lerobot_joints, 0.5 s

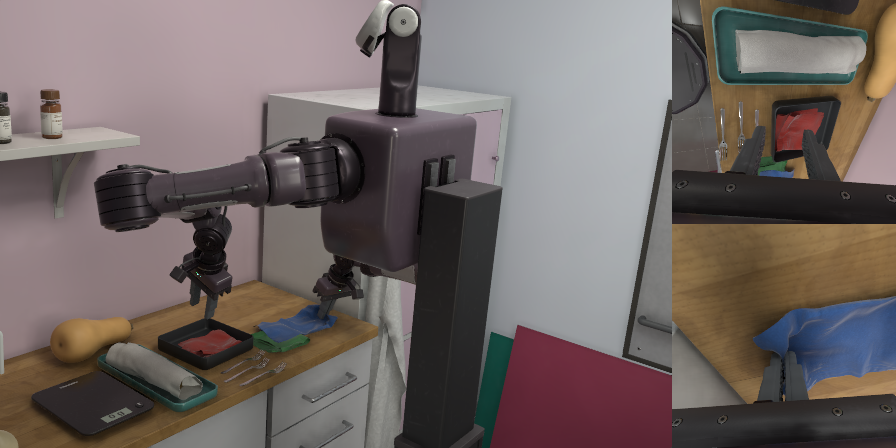R joints -9 2 17 94 -22 -63 15, 467 -319 901, 38 -1 -93, 15 99 5, 3. L joints 78 62 -100 127 -55 -30 55, 416 164 1074, 35 -17 -92, 94 3 35, 40. Torso joints 941. Base. Camera -739 1156 1708, 60 -75 -27, -77 -64 6
{"right_j1.pos": -9.2, "right_j2.pos": 1.8, "right_j3.pos": 17.2, "right_j4.pos": 94.3, "right_j5.pos": -22.2, "right_j6.pos": -62.6, "right_j7.pos": 15.3, "right_grip.pos": 3, "left_j1.pos": 78.0, "left_j2.pos": 61.9, "left_j3.pos": -100.4, "left_j4.pos": 127.0, "left_j5.pos": -55.4, "left_j6.pos": -29.7, "left_j7.pos": 54.9, "left_grip.pos": 36, "t1.pos": 940.7, "forward.pos": 0.0, "left.pos": 0.0, "turn_left.pos": 0.0}

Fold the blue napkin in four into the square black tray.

{"right_j1.pos": -7.2, "right_j2.pos": 0.9, "right_j3.pos": 17.5, "right_j4.pos": 96.7, "right_j5.pos": -23.8, "right_j6.pos": -70.4, "right_j7.pos": 15.8, "right_grip.pos": 3, "left_j1.pos": 78.0, "left_j2.pos": 61.9, "left_j3.pos": -100.4, "left_j4.pos": 127.0, "left_j5.pos": -55.4, "left_j6.pos": -29.8, "left_j7.pos": 54.9, "left_grip.pos": 36, "t1.pos": 940.6, "forward.pos": 0.0, "left.pos": 0.0, "turn_left.pos": 0.0}
